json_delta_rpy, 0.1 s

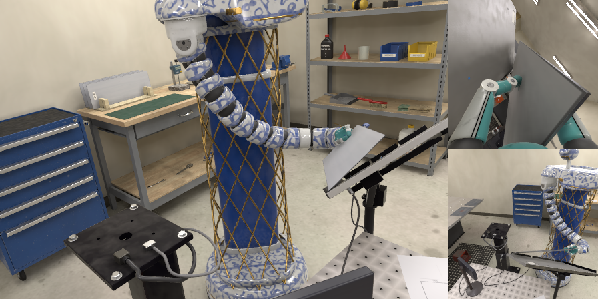R 404 363 131, 90 -22 37, -39 -78 48, 0, tips 0 -10 145, 5 1 145, -4 2 145. Camera 1598 -69 613, -93 -2 -37, 2 99 -11

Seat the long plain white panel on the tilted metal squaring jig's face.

{"arm": {"position": {"x": 5.2, "y": 1.3, "z": 0.6}, "rotation": {"roll": 3.6, "pitch": -0.3, "yaw": 1.3}, "grip": 0.25}}
